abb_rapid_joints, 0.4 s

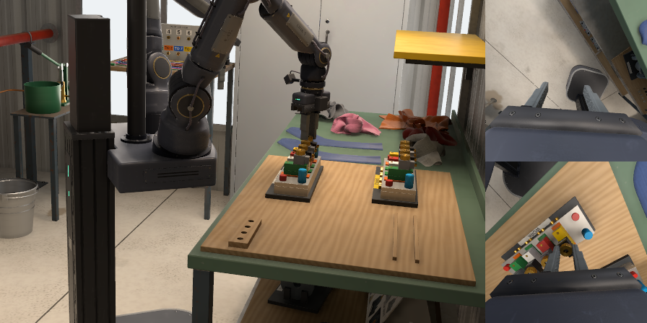R joints 14 16 14 115 -30 53 -95, 388 -255 128, 0 0 -100, 92 40 0, 24. L joints 26 2 7 115 -23 58 3, 336 360 168, 0 0 -100, 18 -98 0, 70. Torso joints 540. Base. Camera -491 -1883 562, 37 89 -27, 93 -38 4
T_ROB_R: MoveAbsJ [14.3,16.0,13.9,115.2,-30.1,53.1,-95.4], vmax, fine, tool0;
T_ROB_R: g_MoveTo 23.7;
T_ROB_L: MoveAbsJ [26.3,2.4,7.3,114.7,-23.1,58.3,2.8], vmax, fine, tool0;
T_ROB_L: g_MoveTo 69.8;
Set_torso [540.2];
Set_base [0.0,0.0,0.0];

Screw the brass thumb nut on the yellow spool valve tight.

T_ROB_R: MoveAbsJ [7.2,15.7,5.5,115.1,-27.2,52.0,-44.0], vmax, fine, tool0;
T_ROB_R: g_MoveTo 16.3;
